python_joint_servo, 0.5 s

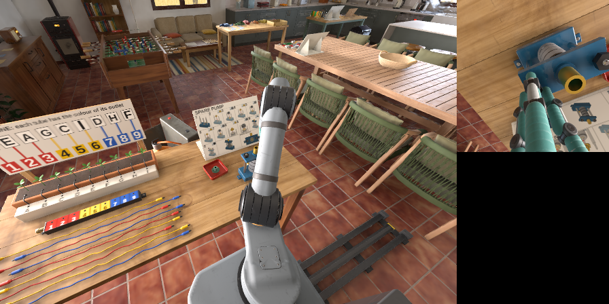R joints 22 17 39 79 -20 73 101, 540 -332 171, 0 0 -100, -34 94 0, 25. Torso joints 789. Camera 14 134 806, 64 -31 -70, -44 -90 0
arm.servo_j([0.388, 0.297, 0.688, 1.376, -0.351, 1.270, 1.758])
arm.gripper.move(0.025)
torso.move(0.789)

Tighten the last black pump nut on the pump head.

arm.servo_j([0.389, 0.297, 0.682, 1.370, -0.356, 1.285, 1.766])
arm.gripper.move(0.037)
